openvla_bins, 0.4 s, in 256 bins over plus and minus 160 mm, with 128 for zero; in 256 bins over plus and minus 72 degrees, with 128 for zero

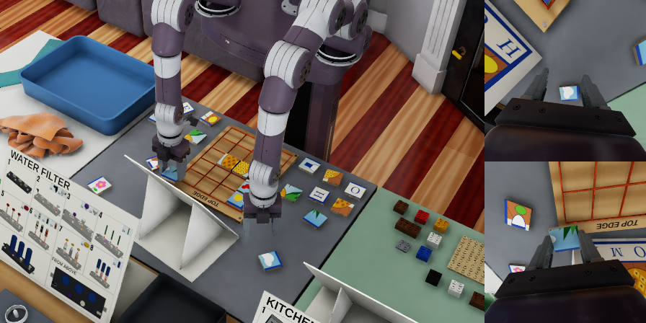R -198 27 1865, -3 72 69, 87 36 -33, 50. L 48 179 1726, -3 71 71, 100 -1 5, 62. Base. Camera 1389, 3 -71 -70

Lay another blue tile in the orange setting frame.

193 135 128 128 133 133 125 147 160 101 129 110 111 168 128 128 128
